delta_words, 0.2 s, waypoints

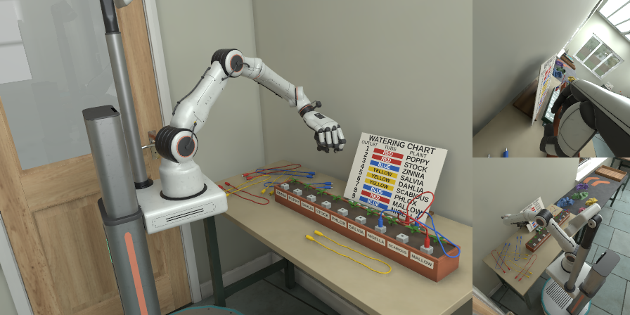R 347 571 1588, 9 98 -16, 57 -19 -80, 15, tips 24 41 155, 24 93 157, 9 62 106, -14 57 94, -30 55 85. Base. Camera 1558, -3 33 94, 100 10 0

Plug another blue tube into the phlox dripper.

R left 10 down 40 away 10 tipaway 4 cw 5 tipright 3 close 1t500500500i500500500m500500499r501500500l500500500 B500500500
